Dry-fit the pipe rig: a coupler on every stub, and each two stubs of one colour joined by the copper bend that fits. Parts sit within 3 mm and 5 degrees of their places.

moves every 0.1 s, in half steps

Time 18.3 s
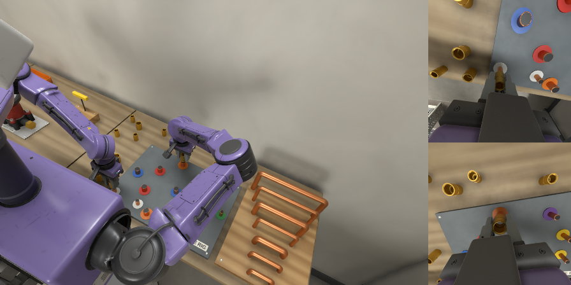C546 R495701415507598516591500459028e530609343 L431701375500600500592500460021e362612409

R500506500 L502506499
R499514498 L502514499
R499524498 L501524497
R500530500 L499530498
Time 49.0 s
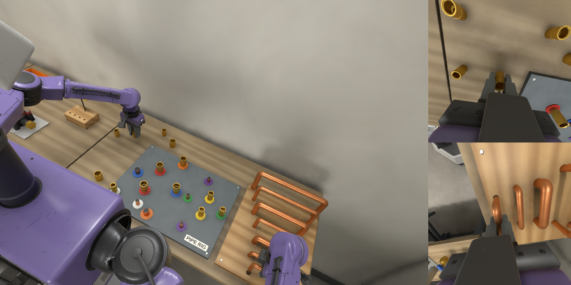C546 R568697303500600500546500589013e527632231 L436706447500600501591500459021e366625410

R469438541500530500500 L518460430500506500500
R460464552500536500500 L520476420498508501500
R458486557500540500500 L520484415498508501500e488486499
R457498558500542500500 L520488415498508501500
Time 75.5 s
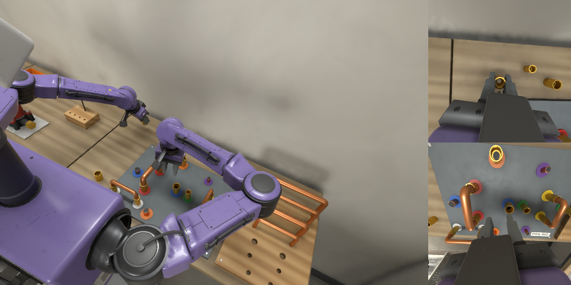C546 R487684382499600501599501484031e547620323 L446701466524590537584500445021e362623410

R619508448499456498500e549514388 L598488414499522498500
R618508446499456498500e538514385 L599486411500522500500
R619508448499456498500e527514390 L600486413500524500500
R621510447497456499500e519512391 L602486412500524500500
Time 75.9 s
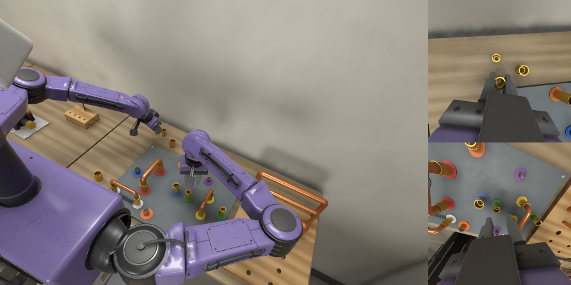C546 R511686372500600501599500515031e556623297 L467699448530590533574500433021e375622410

R621510447497456499500 L600488413500522500500
R619508448499456498500 L599488414500522500500
R617506449499456498500 L598486414500522500500e576498488
R617508449500456500500 L598486414499522498500e575502485
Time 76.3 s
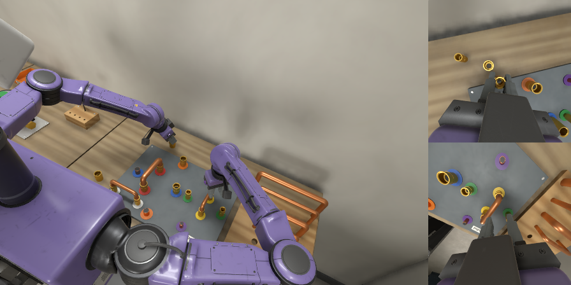C546 R531687363500600500592500539031e556623284 L483697434533590529565501424021e385621409

R617508449500456500500 L599486411499522498500e576506482
R617508449500456500500 L599488411500522500500e578504474
R617506449499456498500 L600486413500522500500e580506469
R617506449499456498500e492500469 L598486414500522500500e581510462
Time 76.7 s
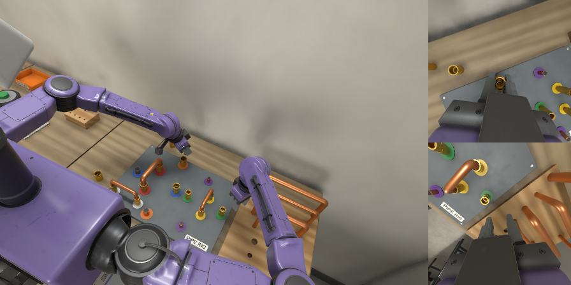C546 R552688354499600500578500562031e554623270 L501694417537590524554500416021e400622404

R617506449499456498500 L599486414499522498500e581510455
R617508449499456498500 L596494413499522498500e584516449
R616508450502456499500 L595506415499522498500e583526441
R607506454502460499500 L578526430500518500500e572536442
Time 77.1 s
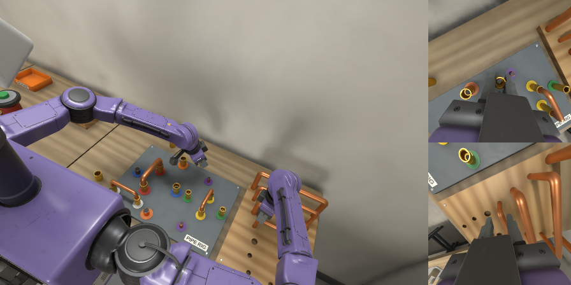C546 R574690344499600500558501581031e552623265 L519693401540590518541500409021e416625395

R590504462501466497500 L552546456502512499500
R561502475499476498500 L524548480
R529500491 L505532496
R506498499
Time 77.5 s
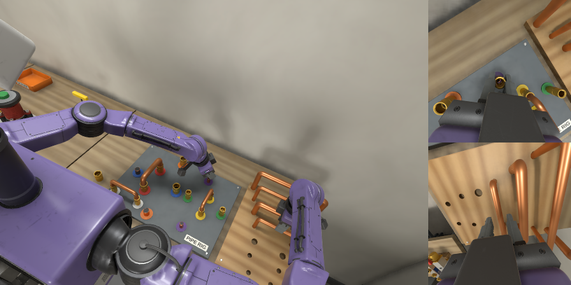C546 R587691339500600500544500590031e552623264 L526701395541590516536500407021e422630388

hold
hold
hold
R500500500
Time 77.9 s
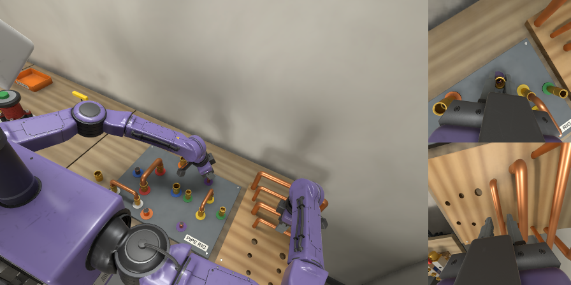C546 R587691339500600500543500590031e552623264 L526701395541590516536500407021e422630389

R500502500 L500500500
R498514501 L498508501
R498528501500498500500 L500516500
R499540498 L500524500
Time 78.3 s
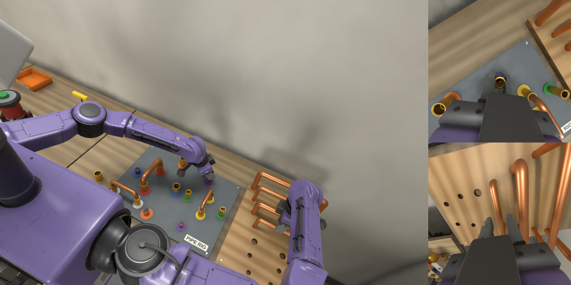C546 R587693339500600500543500590031e552623264 L526702396541590516537500407021e422631388

R501544497 L500528500
R502540499 L498530501
R500534500 L500534500
R501522502 L500522500
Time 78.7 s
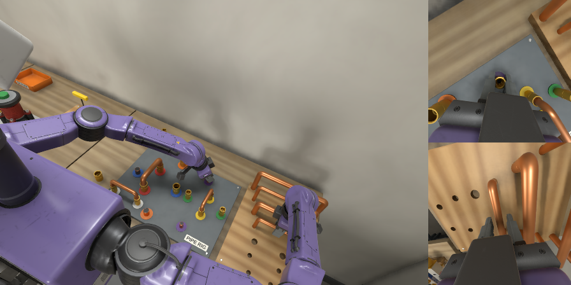C546 R587700339500600500543500590031e553624266 L526708395541590516536500407021e423634387

R498510501
hold
R500500500500500500469
R500500500
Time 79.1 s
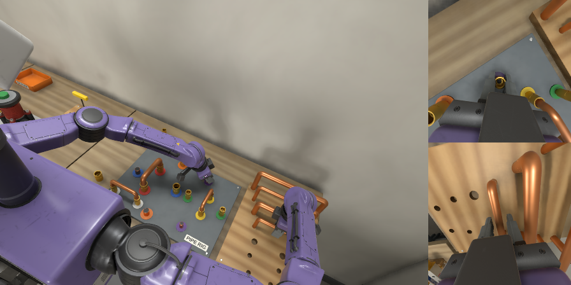C546 R587702339500600500543500590020e553624266 L526709395541590516536500407021e423634387

hold
hold
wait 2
L500504500498500501515
hold
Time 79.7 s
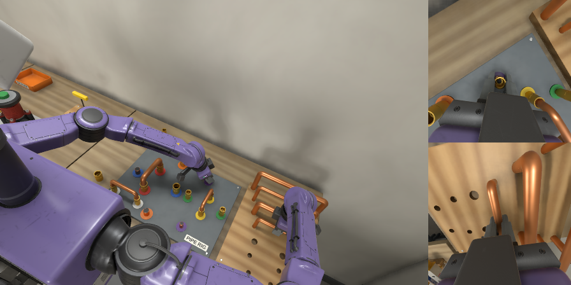C546 R587702339500600500543500590013e553624266 L526709395541590516536500407036e423634387

hold
hold
R500484500 L500482500
R498458501 L500454500e490482511
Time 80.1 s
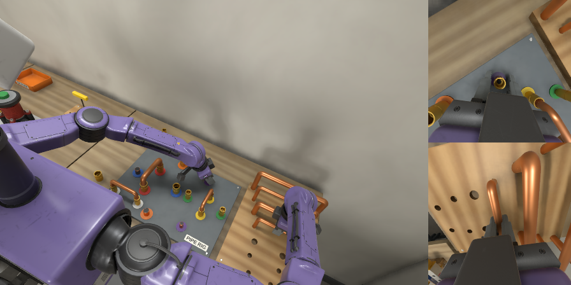C546 R587700339500600500543500590013e553624266 L526708395541590516536500407036e423634387

R491432504 L498422501e487464519
R474416510 L495400504e486450522
R449420519 L484396517499494503507e481444525
R422434531 L463410539498484505500
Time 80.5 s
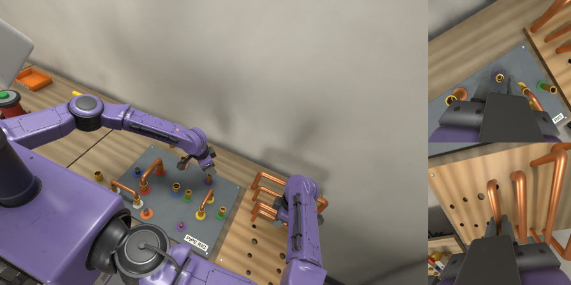C546 R581686341500600500543500590013e552622263 L524690397540590516538500408043e421626391

R399450539 L443444562495472509500
R386460545 L429486580494466512500
R383464547 L423520590493462512500e459500530
R383468547 L419536591493462512500
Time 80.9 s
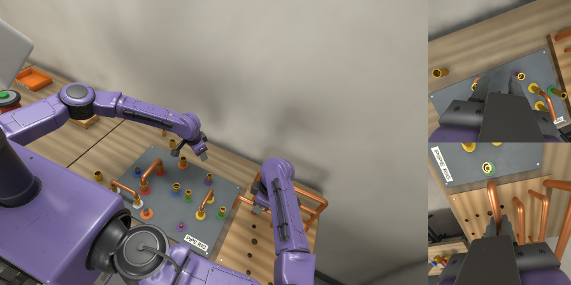C546 R561679349501600500543500590013e552622265 L512688411530593520557500418043e414620396

R383468547 L418540589492460511500
R383468547 L420540589492462511500
R382468545e515498559 L419540587489462510500e468518517
R382468545e512498567 L419540587489462510500e470522516
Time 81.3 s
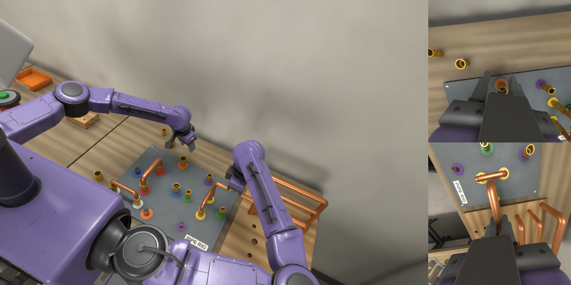C546 R540673357501600500543500590013e555621274 L497695428519596520575499434043e408622401

R385488543e510502573 L419540587489462510500e473524513
R394516542 L421540586491462509500e480522509
R416546533501502502500 L429536578490464507500e487520506
R449562519 L443530562492470506500e489522501
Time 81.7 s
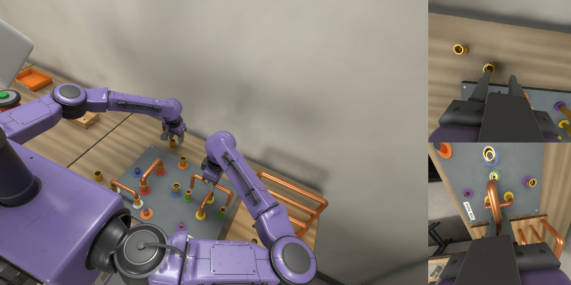C546 R522677365500600499543500590013e556622287 L483703443509598517589500454043e403627403

R479556508 L461518543495480503500e495516503
R496534500 L481508520
hold
hold
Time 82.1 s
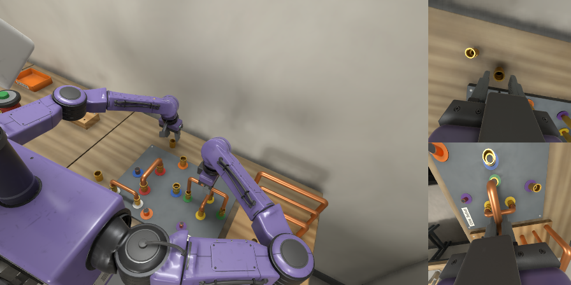C546 R521683365500600500544500590013e556624289 L480704447508598516591500460043e402629403

hold
L500500500
R500502500499498498500 L500508500
R500504500 L500524500
R499506498499498498500 L500538500
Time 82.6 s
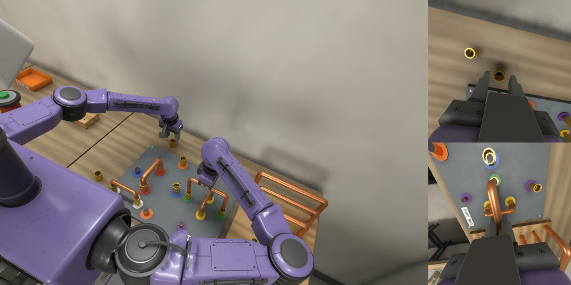C546 R520683365500600500543500590013e556624289 L480706447508598516591500459043e403629403

R500508500 L500546500
R500512500 L500546500
R500516500 L502542499
R499520498 L500532500
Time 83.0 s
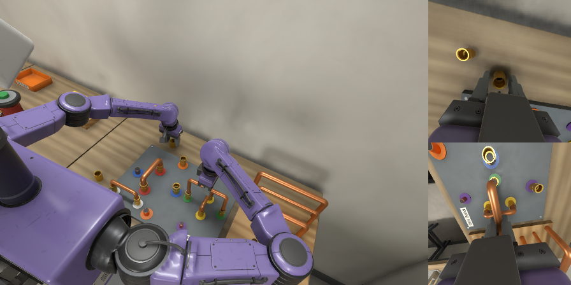C546 R521685365501600499543500591013e556624290 L480714447507598516591500459043e405634401

R497522499 L500516500
R498524501
R500526500
R500522500
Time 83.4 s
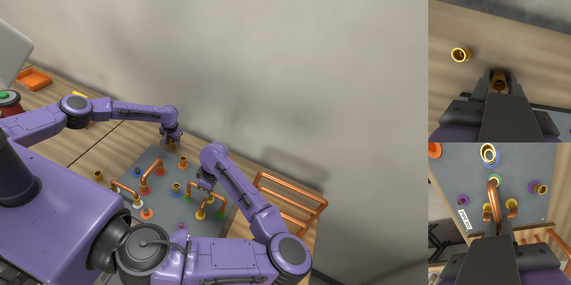C546 R520690365501600499543500591013e556625290 L480716447508598516591500459043e406635400

hold
hold
L500502500499500503460
L501502502499500503460
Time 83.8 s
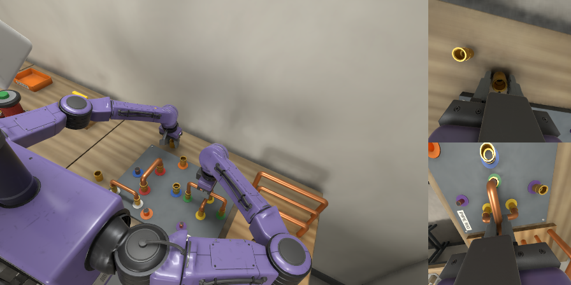C546 R520690365501600500543500590013e556626290 L480716447507598516591500459028e406635400

L501500502498500501472
hold
hold
hold
R499508498500500500518 L500500500
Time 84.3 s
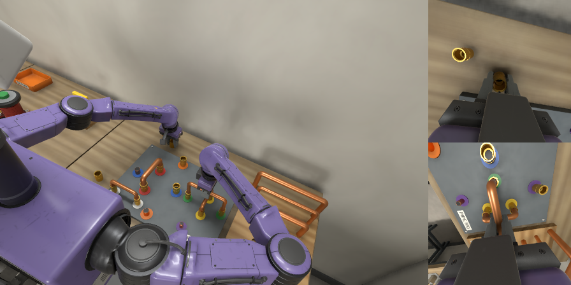C546 R520690365501600500543500590013e556626290 L480716447507599515591500459029e407635400

hold
hold
hold
hold
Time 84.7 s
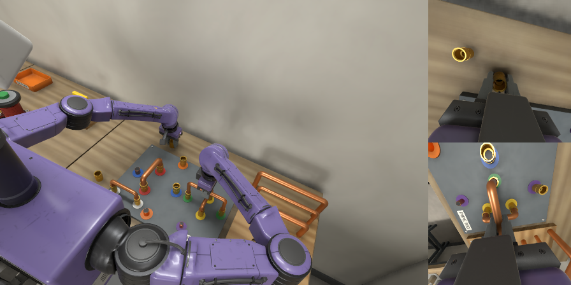C546 R520690365501600500543499590015e556626290 L480716447507599515591500459029e406635400

R500508500
hold
hold
R498482501 L499488498
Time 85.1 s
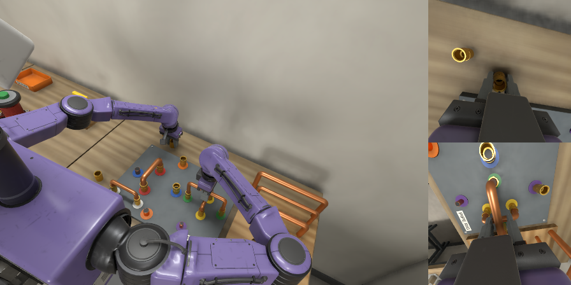C546 R521691365501600500543500590031e556626290 L480716447507599515591500459029e406635400

R500452500 L499468498
R518434496500500500507 L492446488502502499500e465466525
R550438489 L479434470502504499500
R584460482 L464442448500508500500
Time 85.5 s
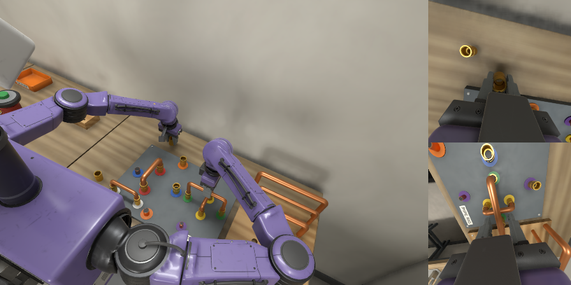C546 R524682364501600500542500591038e556623287 L479708445508598516591500458029e401630404

R609486477 L454460431498510501500
R621506476e498496463 L447482421498512501500e423464525
R626516476e492502455 L445492416498514501500e426474522
R624518477e494504463 L445496416498514501500e432478515
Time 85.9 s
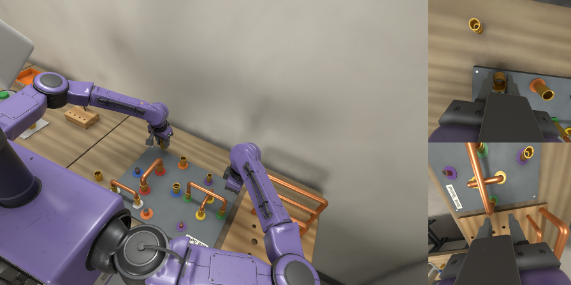C546 R548682360500600500543500591038e555623276 L469703430509598516587500451029e384621409

R623518475 L442496415498514501500e438476509
R626518476 L442496415499514503500e445476506
R626516476 L444496414499514503500e449484504
R626518476500502500500 L445494416498514501500
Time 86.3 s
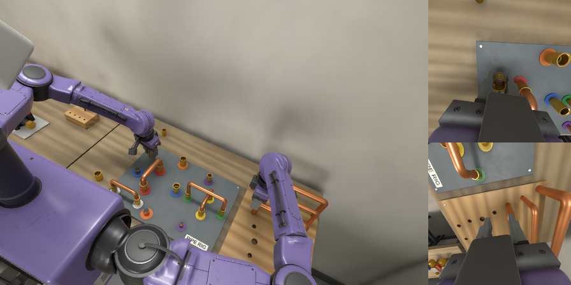C546 R568684356500600500542500591038e555623274 L459702416510598515583500444029e376618410

R624518477 L445496417498512501500
R612516480 L450498426498512501500
R593512482 L461498441e469494499
R566510489 L472498460498506501500
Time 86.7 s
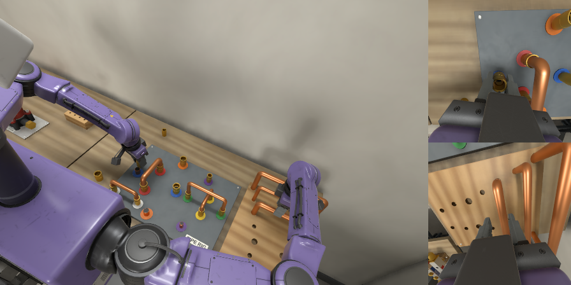C546 R589687352499600500543501590038e555623276 L450701402511598514579500439029e368615410

R535506494 L486498480
hold
hold
hold
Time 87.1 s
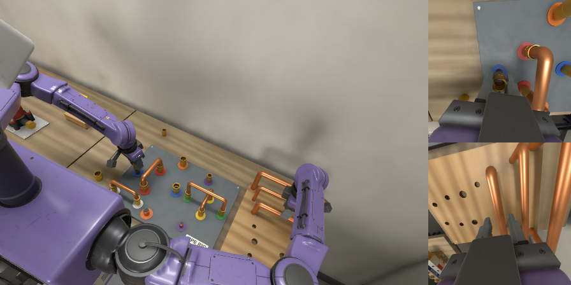C546 R593688351500600500543500590038e555623277 L449701400511599513578500438029e367615410

hold
hold
R498514501 L499508498
R498528501 L499516498
R499540498 L499524498
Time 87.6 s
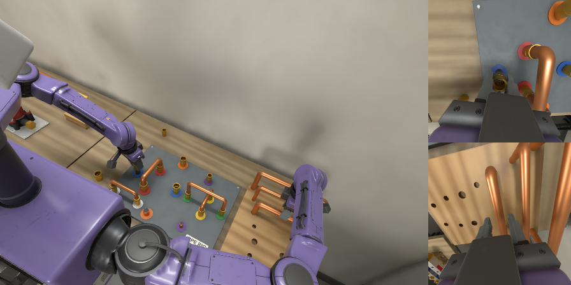C546 R593691351500600500543500590038e555624277 L449703400511599513578500438029e368616410

R500540500 L502528499
R499540498 L500530500
R500532500 L500530500
R500520500 L500520500
